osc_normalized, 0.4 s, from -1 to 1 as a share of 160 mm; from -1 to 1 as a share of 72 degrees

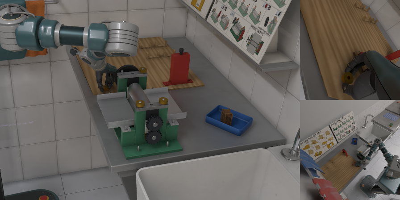R 407 18 873, 0 0 -100, 80 60 0, 23, tips 15 28 124, 24 66 125, 7 65 125, -10 40 65, -21 39 58. Base. Camera -19 -1477 1739, 33 79 -51, 93 -36 6

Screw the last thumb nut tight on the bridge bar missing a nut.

[-0.003, 0.000, 0.140, 0.000, 0.000, 0.000, 0.85, 0.003, 0.000, 0.001, -0.003, -0.013, -0.005, 0.000, 0.000, 0.000, 0.000, 0.000, -0.014, -0.001, 0.001, -0.019, 0.000, 0.000, 0.000]
